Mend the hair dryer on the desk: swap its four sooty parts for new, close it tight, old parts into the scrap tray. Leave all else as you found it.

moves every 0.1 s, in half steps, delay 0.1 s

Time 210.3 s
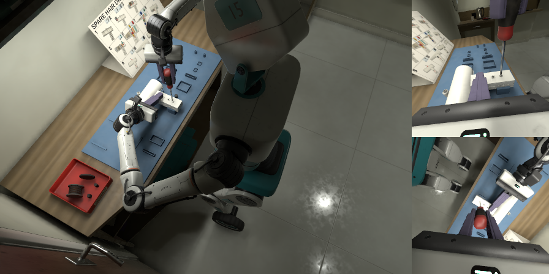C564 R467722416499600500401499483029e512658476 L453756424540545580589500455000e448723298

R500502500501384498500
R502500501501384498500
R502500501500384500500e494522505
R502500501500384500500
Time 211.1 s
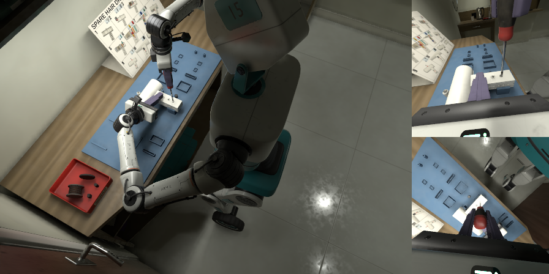C564 R467723416500600500521500402029e509667477 L453756424540545580589500455000e448723298

R500512500500546500500
R500508500498594499500
R500506500498614499500
R498506499500618500500e508476498
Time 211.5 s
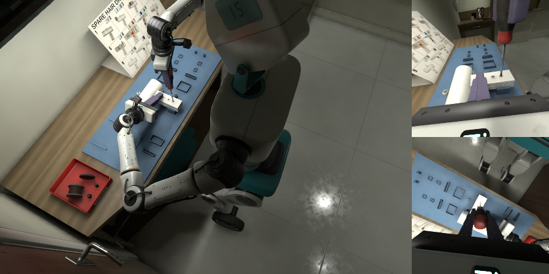C564 R467723416500600500466500406029e510665477 L453756424540545580589500455000e448723298

R498506499500618500500
R498506499498618499500
R497506501497620501500
R497506501499620502500e509476497
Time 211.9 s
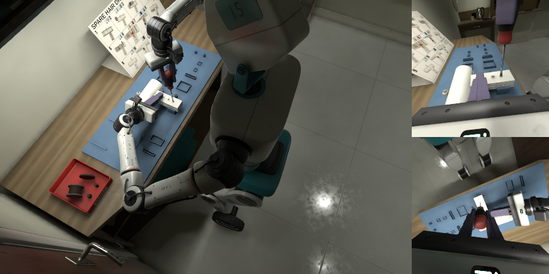C564 R467724416500600500406500467029e511660476 L453756424540545580589500455000e448723298

R497506501500618500500
R497506501500618500500
R499506502499620502500e510474492
R499506502499620502500
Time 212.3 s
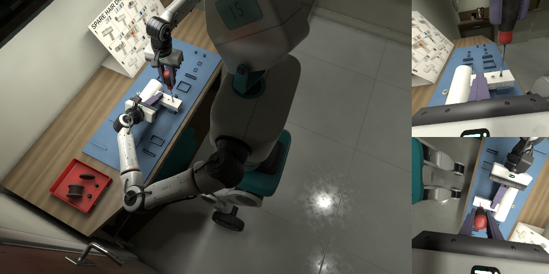C564 R467724416500600500415500552029e513654475 L453756424540545580589500455000e448723298

R499506502500618500500
R497506501500618500500e510472490
R499506502500620500500
R499506502502620501500
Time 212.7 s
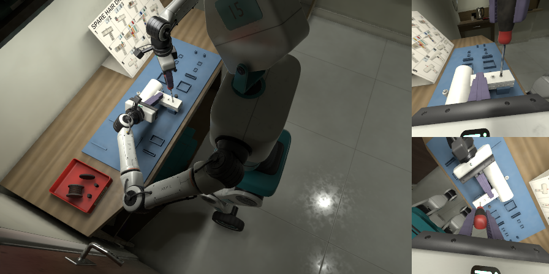C564 R466724416500600500486500599029e515649473 L453756424540545580589500455000e449723298

R499506502500618500500e511470483
R499506502500618500500
R501506503500620500500
R501506503500620500500
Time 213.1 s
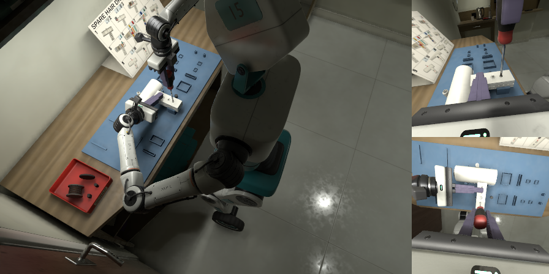C564 R466724416500600500568500573029e518642469 L453756424540545580589500455000e448723298

R501506503500620500500e512464475
R500506500501612498500
R500506500503570499500
hold
